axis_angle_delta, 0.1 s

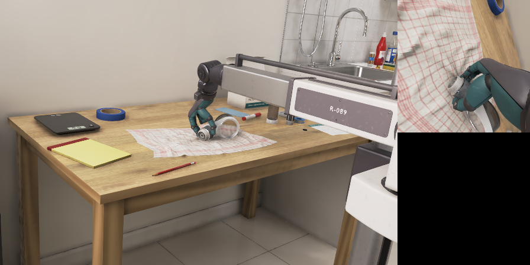R -2 -765 29, -31 32 -89, 14 -92 -38, 46, tips 15 13 122, 24 75 123, 6 74 123, -8 31 78, -18 32 71. Camera 960 325 465, -62 -73 -29, -77 63 9

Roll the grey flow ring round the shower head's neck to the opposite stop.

position: 0.0 0.0 -0.1; gripper: 2.9; thumb: 0.2 2.1 -0.5; index: -0.1 -0.7 -0.1; middle: 0.0 -0.9 -0.4; ring: 0.0 -0.1 -0.3; little: 0.1 0.0 -0.2
